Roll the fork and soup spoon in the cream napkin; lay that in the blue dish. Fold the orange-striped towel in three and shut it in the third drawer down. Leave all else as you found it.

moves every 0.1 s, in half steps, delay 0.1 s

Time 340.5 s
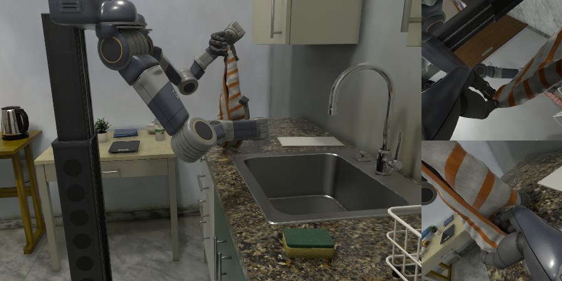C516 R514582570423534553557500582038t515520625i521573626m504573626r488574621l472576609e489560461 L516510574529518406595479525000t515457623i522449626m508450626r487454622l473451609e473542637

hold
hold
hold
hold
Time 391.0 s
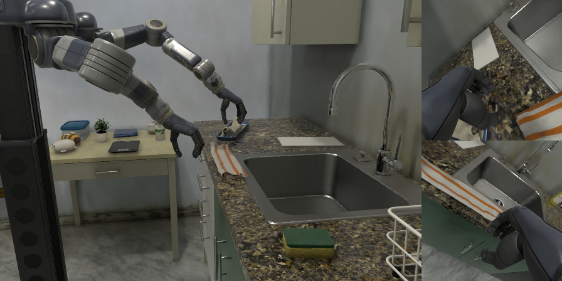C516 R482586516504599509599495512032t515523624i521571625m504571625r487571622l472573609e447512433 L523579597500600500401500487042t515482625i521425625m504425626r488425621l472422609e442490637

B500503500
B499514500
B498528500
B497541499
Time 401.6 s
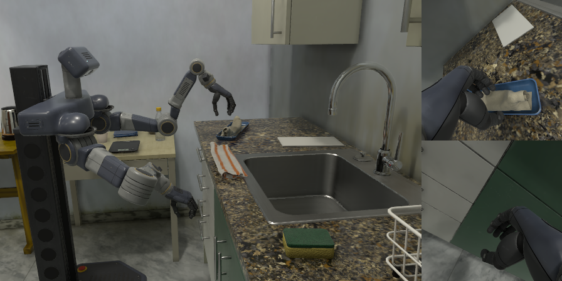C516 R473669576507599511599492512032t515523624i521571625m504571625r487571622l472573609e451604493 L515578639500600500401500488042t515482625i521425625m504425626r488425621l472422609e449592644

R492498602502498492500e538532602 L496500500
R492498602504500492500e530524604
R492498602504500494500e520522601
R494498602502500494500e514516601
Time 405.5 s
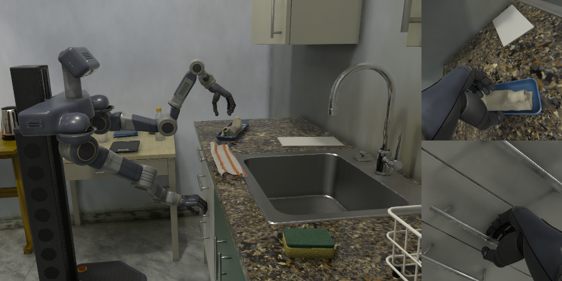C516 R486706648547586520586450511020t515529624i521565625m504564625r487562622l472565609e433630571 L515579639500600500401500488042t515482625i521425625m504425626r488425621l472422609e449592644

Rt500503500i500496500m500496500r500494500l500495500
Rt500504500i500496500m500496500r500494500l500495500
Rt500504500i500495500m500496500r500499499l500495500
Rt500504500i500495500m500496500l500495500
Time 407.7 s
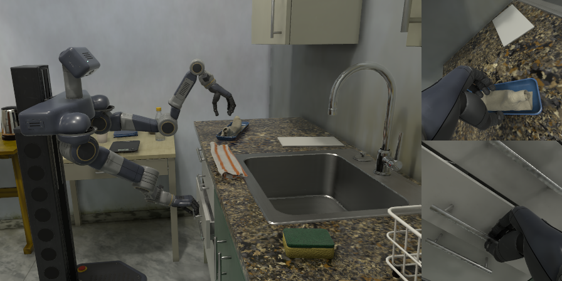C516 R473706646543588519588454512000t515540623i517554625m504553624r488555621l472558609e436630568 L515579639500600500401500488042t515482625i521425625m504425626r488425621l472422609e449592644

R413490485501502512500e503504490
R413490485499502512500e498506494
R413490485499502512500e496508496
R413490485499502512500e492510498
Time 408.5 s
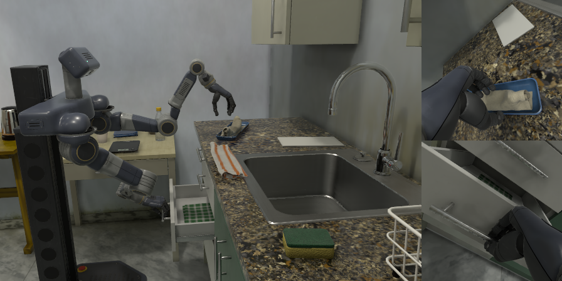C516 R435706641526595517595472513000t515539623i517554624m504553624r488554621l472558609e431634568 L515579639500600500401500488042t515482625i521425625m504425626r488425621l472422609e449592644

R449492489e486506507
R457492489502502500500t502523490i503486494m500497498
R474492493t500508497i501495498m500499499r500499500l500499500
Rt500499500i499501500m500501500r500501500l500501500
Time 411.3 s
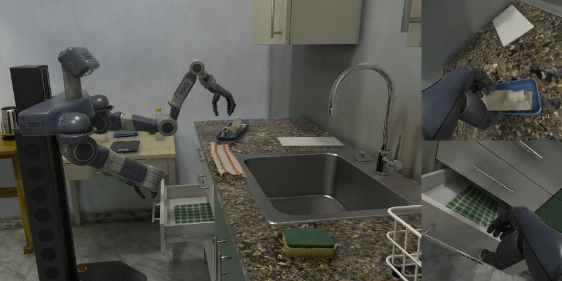C516 R425676632524595517596474512032t515523624i521571626m504571625r488571621l472574609e440628564 L515579639500600500401500488042t515482625i521425625m504425626r488425621l472422609e449592644

Re474550468
Re466554466
Re462552468
Re458550470
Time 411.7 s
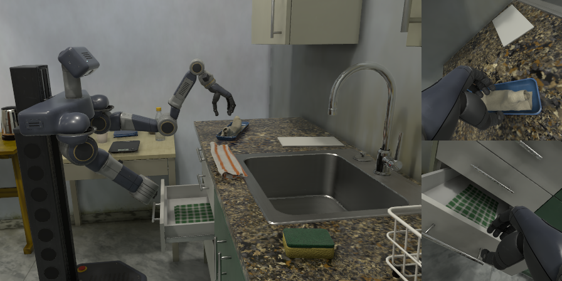C516 R425676632524596517596474512032t515523624i521571626m504571625r488571621l472574609e433639558 L515579639500600500401500488042t515482625i521425625m504425626r488425621l472422609e449592644

R498498500e456546471
Re451542473
Re449538475
Re449534477
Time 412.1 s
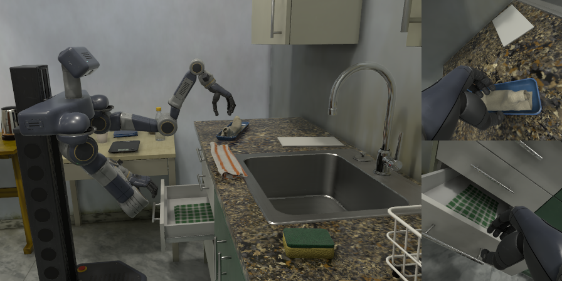C516 R425676632524596517596474512032t515523624i521571626m504571625r488571621l472574609e422649552 L515579639500600500401500488042t515482625i521425625m504425626r488425621l472422609e449592644

Re449530479
R500500496t500497501i500503500m500503500r500503500l500502500e451528479
R516494469500500498500t500495501i500504500m500505500r500505500l500504500e459528454
R538488432m500504500
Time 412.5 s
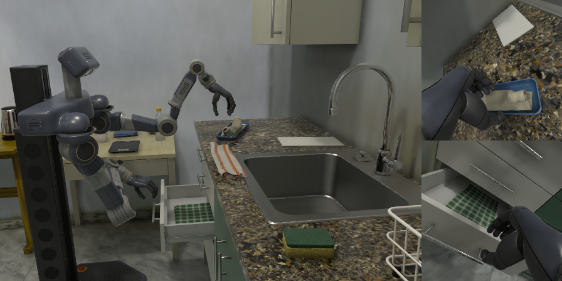C516 R426676629524596517596474512038t515520625i521573626m504574625r488574621l472576609e412655546 L515579639500600500401500488042t515482625i521425625m504425626r488425621l472422609e449592644

R549484413500500498500
R549482411500500496500
R549482415
R549482415498502496500
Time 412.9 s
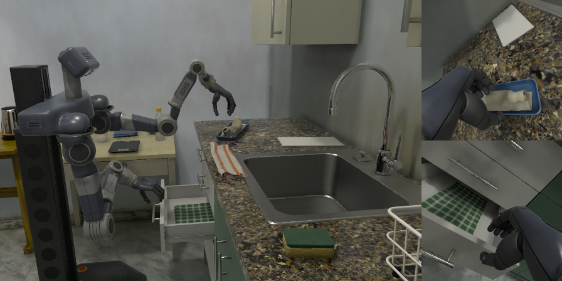C516 R437672610525595517595472512041t515518625i521575626m504575625r488576621l472578609e390660526 L515579639500600500401500488042t515482625i521425625m504425626r488425621l472422609e449592644

R549482413
R549484411498502494500
R549484409498500494500
R549484411498500496500
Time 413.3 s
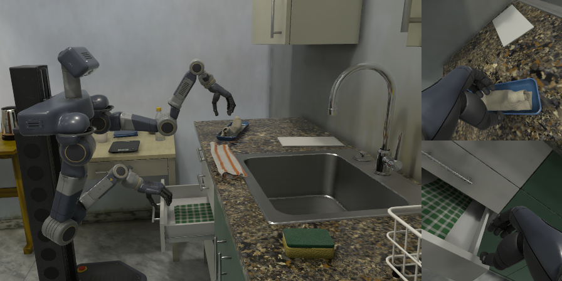C516 R449668591528595515595470512041t515518625i521575626m504575625r488576621l472578609e363656522 L515579639500600500401500488042t515482625i521425625m504425626r488425621l472422609e449592644

R549482413498500496500
R549482413498502496500
R549482413498502496500
R549482413498500496500
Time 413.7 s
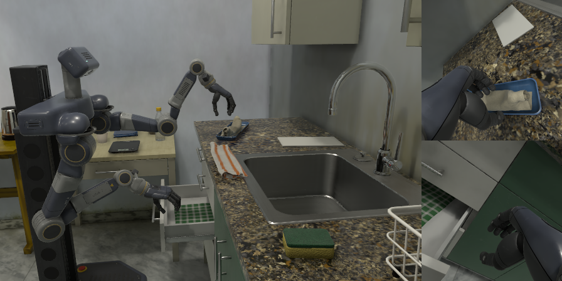C516 R460665571530594514594468512041t515518625i521575626m504575625r488576621l472578609e356653523 L515579639500600500401500488042t515482625i521425625m504425626r488425621l472422609e449592644

R549472415498500496500
R545460418498502498500
R536440432498502500500
R527422445496500504500
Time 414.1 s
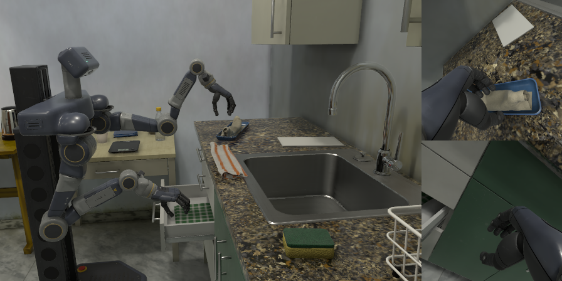C516 R470656554532594513594466511041t515518625i521575626m504575625r488576621l472578609e364657527 L515579639500600500401500488042t515482625i521425625m504425626r488425621l472422609e449592644

R518410459496500508500
R512402469498500508500
R510400473498500506500
R508404472498500508500
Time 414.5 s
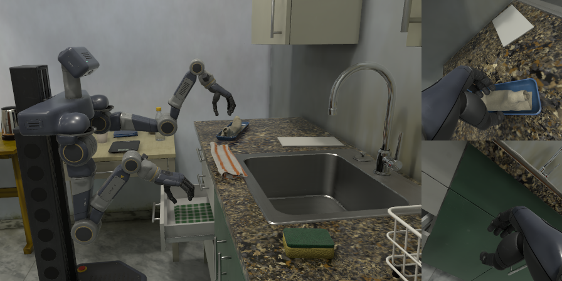C516 R473635546528595511595471512041t515518625i521575626m504575625r488576621l472578609e397660530 L515579639500600500401500488042t515482625i521425625m504425626r488425621l472422609e449592644

R505428478e639468490
R503458488e579474489
R500474492498500502500e544482495
R500478494e538482498
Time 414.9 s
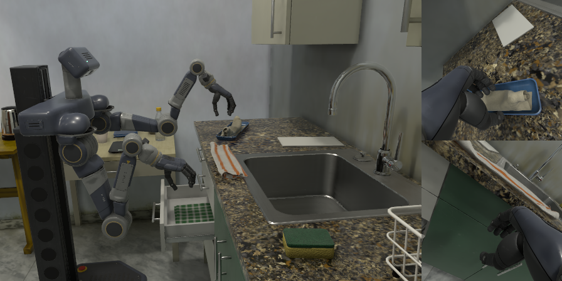C516 R474624543525596510596474513041t515518625i521575626m504575625r488576621l472578609e418655528 L515579639500600500401500488042t515482625i521425625m504425626r488425621l472422609e449592644

R502474496e539482484
R506468498502500498500e540474436
R502476494500500500500e530466390
R499486490500500504500e520464395
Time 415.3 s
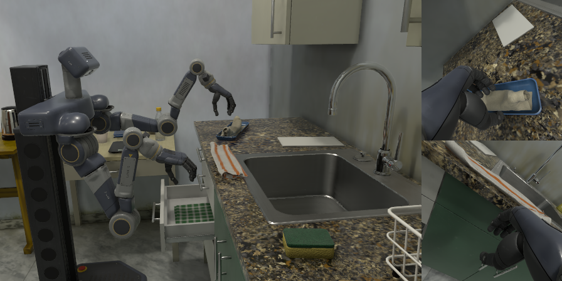C516 R475618542525596510596474513041t515518625i521575626m504575625r488576621l472578609e426649515 L515579639500600500401500488042t515482625i521425625m504425626r488425621l472422609e449592644

R498484492500500504500e518466429
R500466492500500502500e530444424
R505444486500500504500e544410396
R507430478500500506500e544386396
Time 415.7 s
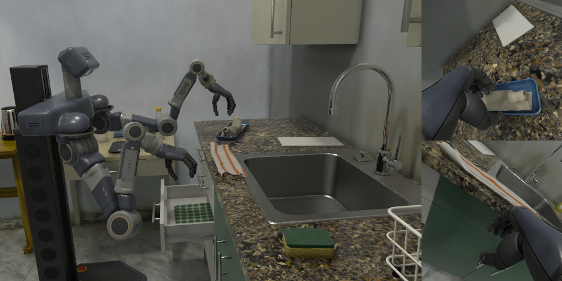C516 R476611539522597509596477513041t515518625i521575626m504575625r488576621l472578609e433636496 L515579639500600500401500488042t515482625i521425625m504425626r488425621l472422609e449592644

R516420473498500506500e537380412
R526412471498500506500e526376427
R546420471497500510500e510380436
R568438472495500512500e497388448
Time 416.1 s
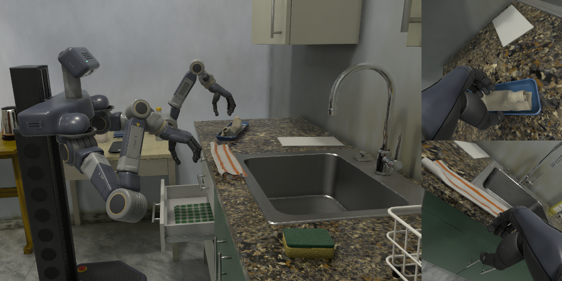C516 R482594533516599507598483513041t515518625i521575626m504575625r488576621l472578609e438609479 L515579639500600500401500488042t515482625i521425625m504425626r488425621l472422609e449592644

R586462475495500510500e492406463
R598480476495500510500e499428482
R601494478495500510500e516448505
R601498480496500508500
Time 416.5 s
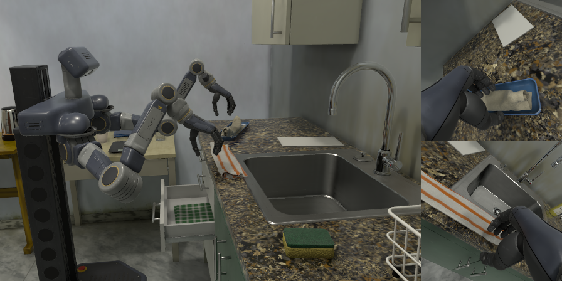C516 R502588527506600503599493513041t515518625i521575626m504575625r488576621l472578609e439591474 L515579639500600500401500488042t515482625i521425625m504425626r488425621l472422609e449592644

R601500482494500508500
R599500484494500508500
R567502490496500506500
R524502497
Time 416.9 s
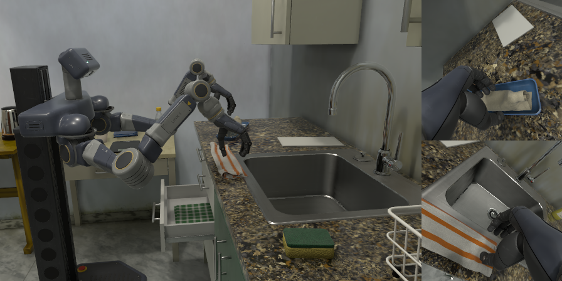C516 R522588523499600501599501512041t515518625i521575626m504575625r488576621l472578609e446585482 L515579639500600500401500488042t515482625i521425625m504425626r488425621l472422609e449592644

hold
hold
hold
hold
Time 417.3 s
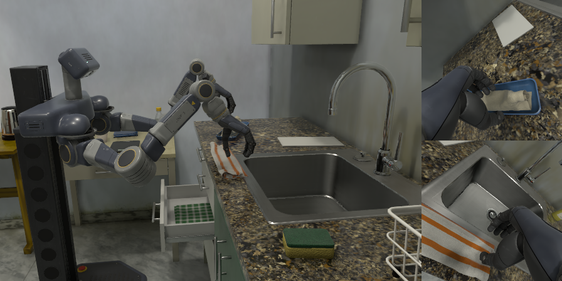C516 R522589522500600500599500512041t515518625i521575626m504575625r488576621l472578609e447585482 L515579638500600500401500488042t515482625i521425625m504425626r488425621l472422609e449592644

R500500504
R498500506
R498500506
R498498504
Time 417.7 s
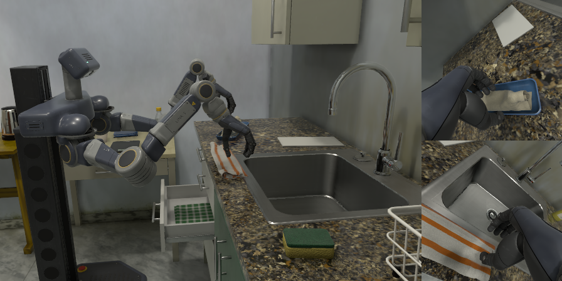C516 R522589523500600500599500512041t515518625i521575626m504575625r488576621l472578609e447585483 L515579639500600500401500488042t515482625i521425625m504425626r488425621l472422609e449592644

hold
hold
R498500502t500497500i500503500m500502500r500502500l500503500 L496504458t500503500i500498500m500498500r500497500l500497500
L495510416
R498502498m500502500 L494512397m500498500
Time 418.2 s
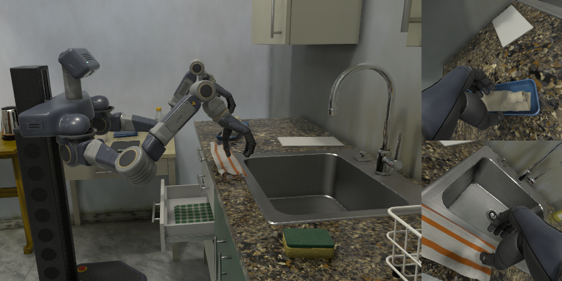C516 R522589524500600500599500512044t515517625i521576626m504577625r488577621l472579609e447585483 L515579632500600500401500488045t515483625i521424625m504424626r488423621l472421609e450593639

R498504498 L494512397
L494514399
R498502502 L494518403
R500504502 L495522412
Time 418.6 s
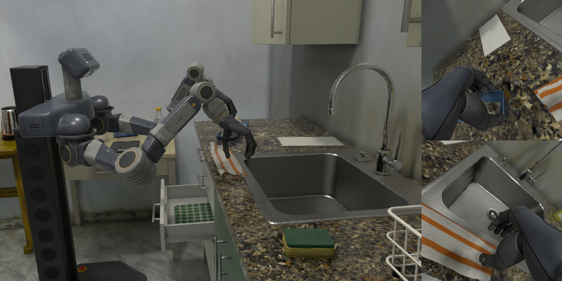C516 R523590523500600500599500512047t514516625i521578626m504578625r488578621l472581609e447586483 L514583610500600500401500488047t515484625i521423625m504422626r488422621l472419609e449595627

R500506502 L495528420
R498508502 L494534428
R498512502e496504496 L496538436
R498516502 L495540446
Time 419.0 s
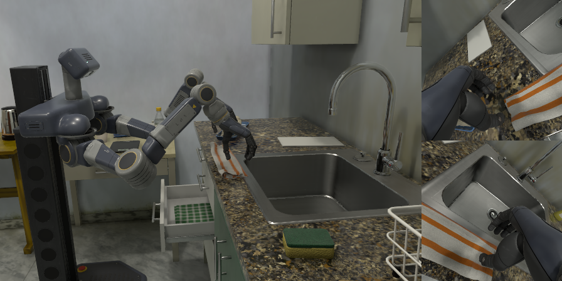C516 R523592523500600500599500512047t514516625i521578626m504578625r488578621l472581609e446587482 L513589592500600500401500488047t515484625i521423625m504422626r488422621l472419609e448598618

R496520502 L494542458
R496526502 L495538476
R498530502 L498534492
R498532502 L498532500
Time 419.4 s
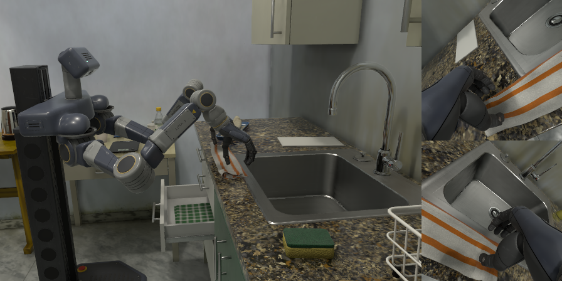C516 R523597523500600500599500513047t514516625i521578626m504578625r488578621l472581609e445591481 L513598584500600500401500488047t515484625i521423625m504422626r488422621l472419609e446604616

R498528502 L498530502
R498516502 L498518502
hold
R498500502
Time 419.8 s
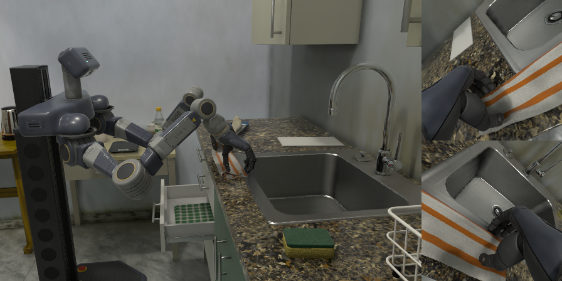C516 R523602523500600500599500513047t514516625i521578626m504578625r488578621l472581609e444594481 L513603584500600500401500488047t515484625i521423625m504422626r488422621l472419609e445607616

Rt501506500i500495500m500495500r500496500l500496500 Lt500495500i500504500m500505500r500504500l500503500
Ri500494500l500495500 Lt500494500l500504500
Rt500506500i500493500m500495500r500496500l500495500 Li500505500m500506500r500504500l500504500
Rt500506500i500493500m500495500r500496500l500495500 Lt500495500i500504500m500506500r500504500l500504500
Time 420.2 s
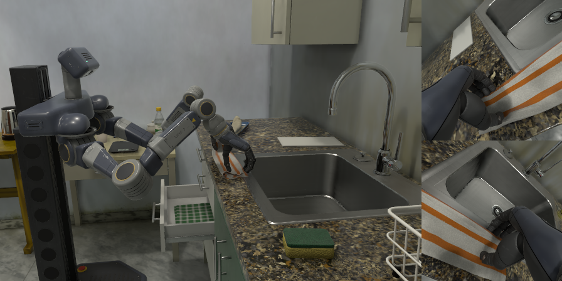C516 R523602523500600500599500512037t515521625i521573626m504573626r488574621l472576609e444594481 L513603584500600500401500488039t515481625i521427625m504427626r488426621l472423609e445607616

Rt500506500i500493500m500499500r500496500l500495500 Lt500495500i500504500m500506500r500504500l500504500
Rt500506499i500492499r500496500l500495500 Lt500495500i500504500m500506500r500504500l500504500
Rt500506499i500498499r500496500l500495500 Lt501494500i500504501m500506500r500504500l500505500
Rt500505500i500498499r500496500l500495500 Lt501494499i500504500m500506499r500504500l500505500
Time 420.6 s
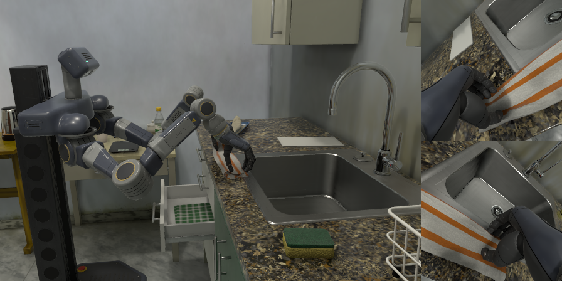C516 R523602523500600500599500512028t515528624i521569626m504572626r488569621l472570609e445594481 L513603584500600500401500488030t514478625i521432626m504435626r488431621l472429609e445607616

Rr500496500l500495500 Lt501493500i500506500m500506500r500504500l500505500
Rt500503500r500496500l500495500 Li500506500m500506500r500504500l500505500
Rt500505500r500496500l500495500 Lt500495500i500505500m500505500r500504500l500506500
Rr500496500l500495500 Lt500493500i500506500m500506500r500504500l500506500
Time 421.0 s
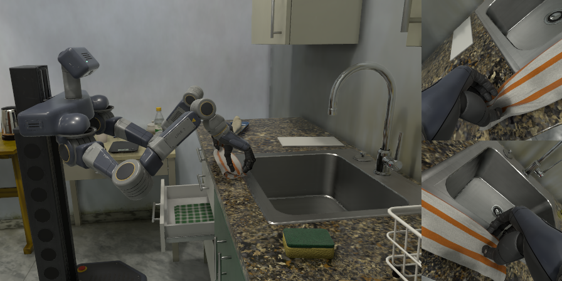C516 R523602523500600500599500512024t515532625i521570626m504573626r488564621l472563609e445594481 L513603584500600500401500488019t515474625i521439626m504441626r488436621l472435609e445607616

Rt500505500r500496500l500495500 Lt500492499i500506499m500506499r500504500l501506500
Rt500505500r500496500l500495500 Lt500492499i500506499m500506499r500504500l501506500
Rt500505500r500496500l500495500 Lt500492500i500506500m500506500r500504500l500506500
Rt500505500r500496500l500495500 Lt500493500m500506500r500504500l500506500
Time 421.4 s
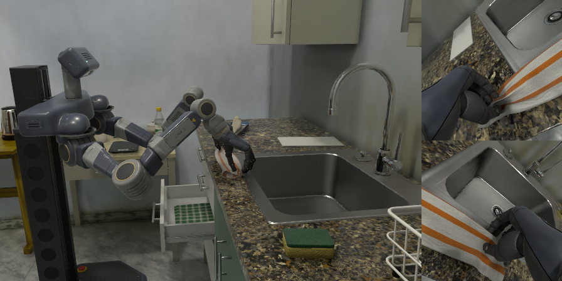C516 R523602523500600500599500512019t516538625i521570626m504573626r488559621l472557609e445594481 L513603584500600500401500488007t515468625i521446625m504447626r488441621l473443610e445607616

Rt499506500r500496500l500495500 Lt500497499i500505500m500506499r500504500l500506500
Rt499507500r500496500l500495500 Li500506499m501502499r500504500l500506500
Rr500496500l500495500 Lt501489497i500504498m501504498r500508500
Rt500504499m500498500r499503500l499501500 Lt502476493i499509496m501507497r500508500
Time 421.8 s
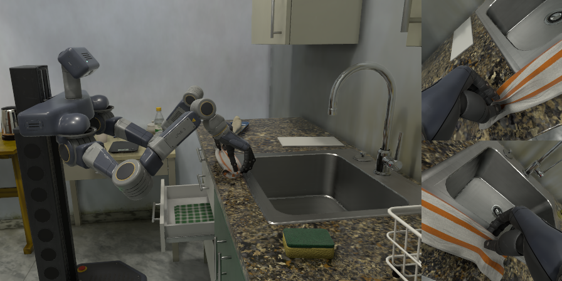C516 R523602523500600500599500512013t515543626i521570626m504573626r488554621l472550609e445594481 L513603584500600500401500488003t515467625i521450625m504450626r488447622l472450610e445607616

Rt502515494i500489498m500493499r500508500l500514500 Lt504465486i498515493m501510495
Rt503527487i499482495m500490497 Lt504464482i498518491m501511494
Rt504533483i499477493m500487496
Rt503525486 Lt504466483m501512494
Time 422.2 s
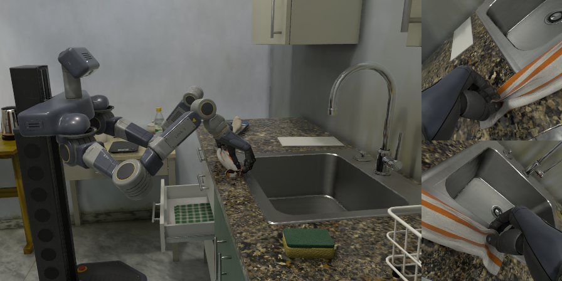C516 R523602523500600500599500513000t516555621i521569626m504571626r488562622l472564610e445594481 L513603584500600500401500488000t515462624i521448626m504449626r488453621l472451610e445607616

Li498519491
R496500500500500500500t502519490i500481495m501490497r500499500l500499500
R494498500t501514493i500483496m501491498 L496502502
R492484500t500509496i500486497m501493498 L494488502
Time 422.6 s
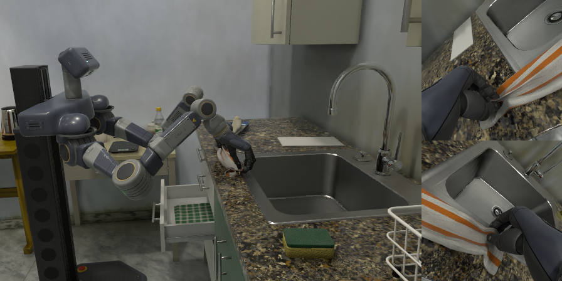C516 R523602523501600500599499513000t517555622i521570626m504568625r488562622l472563609e444594480 L513603584500600500401500488000t515462624i521448626m505449626r488453621l472451610e445607616

R490466501m500495499r500499500 L492470502
R490456501t500511495i499485496r500499500l500499500 L492458502
R490456501t500512494m500494498 L492454502
R490458501t500514494i499484496r500499500e504470502 L492456502
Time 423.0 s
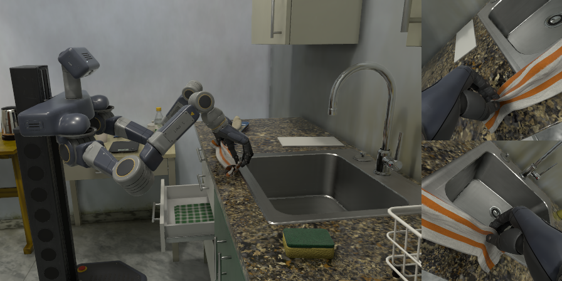C516 R521595523500600500599500513000t517554622i521568626m504568625r488561622l472563609e445590481 L512595584500600500401500488000t516462624i521448626m505449627r488453621l472451610e446601615

R490458501t500515493i499484495e504468502 L492456502
R490458499t501516492i499483495m500494498 L492456502
R490460501t501517492m500493498 L492460502
R494476502t501518491i499482495 L494476502
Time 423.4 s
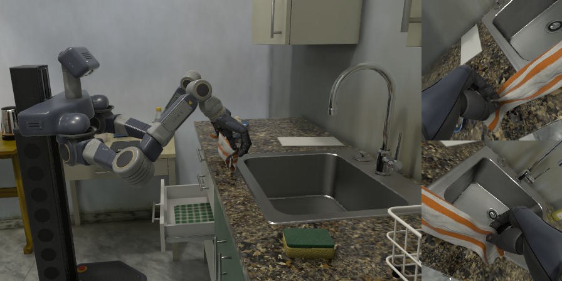C516 R519586523500600500599500513000t517554622i521568627m503568625r488560622l472562609e446584481 L511586584500600500401500488000t516462624i521448626m505449627r488453621l472451610e447594614

Rt501519490i499481494 L496490502
R498498500t501520489m501492497r500499500l500499500
Rt502521489i500479494
Rt502522488i500479493
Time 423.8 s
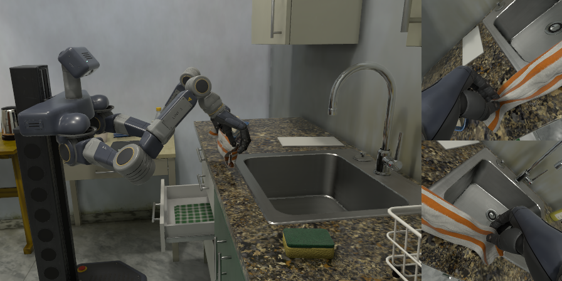C516 R519585523500600500599500513000t517554622i522568627m504567626r488560622l472561609e446583482 L510585584500600500401500488000t516462624i521448626m505449627r488453621l472451610e447593613

Rt502523487m501491497
R496498502t502524487i498478493 L498500504
R496496502t502525486
Rt502526485i499477492m500490496
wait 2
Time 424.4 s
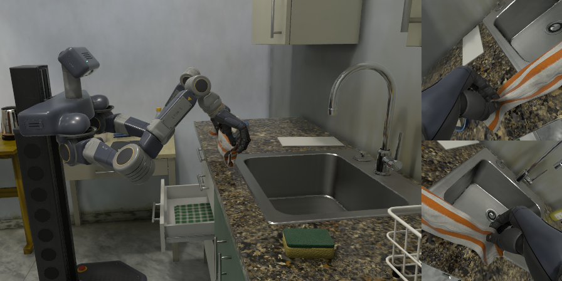C516 R519585523500600500599500513000t518555622i522568627m504567625r488560622l472561609e446583482 L510585584500600500401500488000t516462624i521448626m505449627r488453621l472451610e447593614

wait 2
R486498507 L485498509
R473496514 L475498517
R467496520 L471494520e503512520
R469496520 L471486518498500498500e514490567
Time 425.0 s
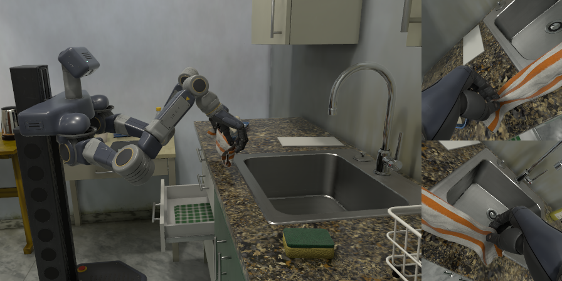C516 R516584524500600500599500513000t518555622i522568627m504567625r488559622l472561609e445583481 L507585586500600500401500488000t516462624i521448626m505449627r488453621l472451610e447595616

R469496518 L469494518e522464609
R469496520 L469502522500498502500e512466603
R454494529e494492494 L454498531e504452604
R432492540e481472481 L432490540e491434624
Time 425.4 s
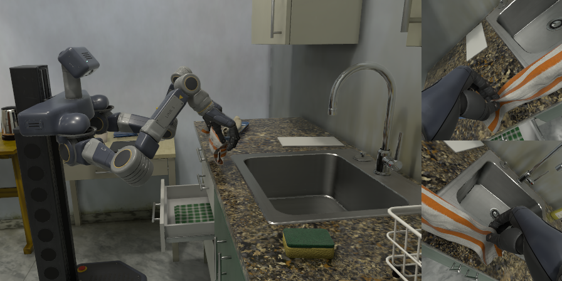C516 R509584529500600500599500513000t518555622i522568627m504567625r488559622l472561609e444583479 L501584590501600500401501487000t516461624i521448626m505449627r488453621l472451610e450587638

R415490551e471452474 L415492553e477436627
R409492557e481458487 L410492559e465440616
R412502561 L412502563e458456606
R418512565 L418512565e452472597
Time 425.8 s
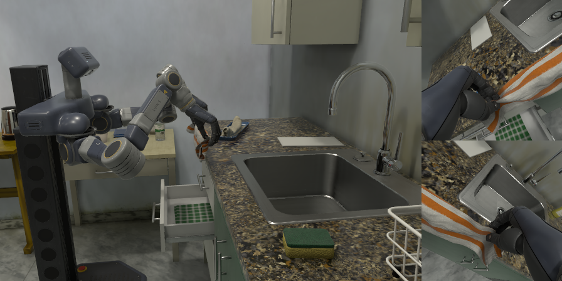C516 R491583540501600500599499513000t518555622i522568627m504567625r488559622l472561609e440575476 L483583601501600500401501487000t516461624i521448626m505449627r488453621l472451610e443575664

R428524572 L428524570e442482599
R438538575 L438538575e428488602
R450552575e528492534 L450552575e414492601
R464564574e524484533 L464562574e407500593
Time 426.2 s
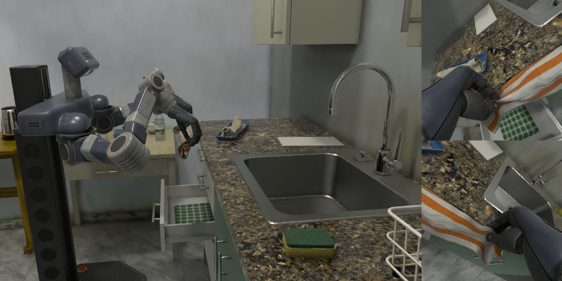C516 R476590555501600500599499513000t518555622i522568627m504567625r488559622l472561609e446573483 L469590617501600499401501487000t516461624i521448626m505449627r488453621l472451610e428572686

R472570572e522478535 L474568573e405512581
R478572571e524476541 L478574571e408528569
R482574569e531490550 L480576571e413548555
R482576569e537504558 L482574571e417564547
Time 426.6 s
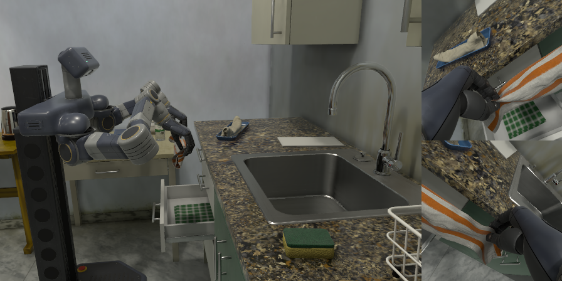C516 R471606571501600500599500513000t518555622i522568627m504567625r488559622l472561609e451569492 L463606632500600499401500487000t516461624i521448626m505449627r488453621l472451610e407578702

R482576569 L484574569
R482574569 L484574569
R482574569 L482576569e401566516
R482574567500500500500 L482576569
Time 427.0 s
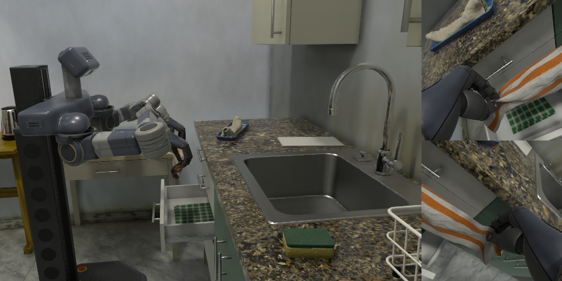C516 R467623586500600500599500513000t518555622i522568627m504567625r488559622l472561609e460574509 L460623648500600499401500487000t516461624i521448626m505449627r488453621l472451610e387594708

R482576567 L482574569502500500500
R482576569e517538579 L482574569
R482574567e509540583 L482574569
R482574565e504548576 L482574567e417540477
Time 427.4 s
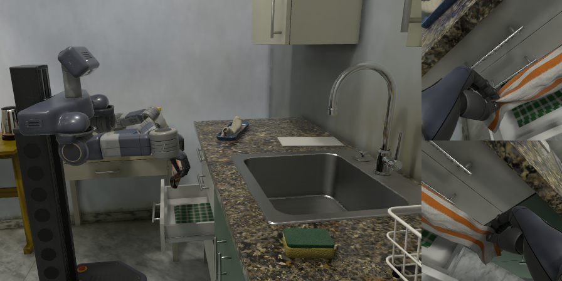C516 R464639602500600499599500513000t518555622i522568627m504567625r488559622l472561609e463582527 L456640664500600499401500487000t516461624i521448626m505449627r488453621l472451610e365607705

R482578563e498560570 L484578563e431534474
R485584555e492560562 L485584557e441532473
R487590543e489554551 L487590545e456534471
R492596532e488552539 L490594533e470538472
